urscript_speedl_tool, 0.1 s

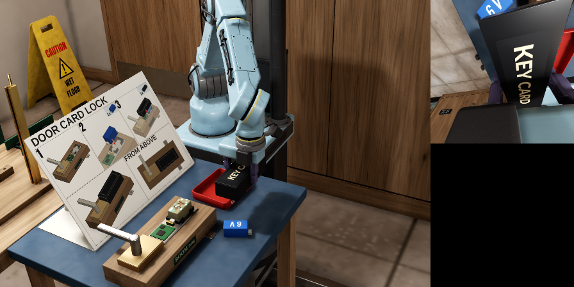R 41 733 1076, 1 100 0, -86 0 51, 58. Camera 1626, -3 51 86, 100 6 0

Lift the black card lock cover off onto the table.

speedl(in_tool([-0.140, -0.082, 0.056, 0.00, 0.00, 0.00]), a=5)
rq_move(86)
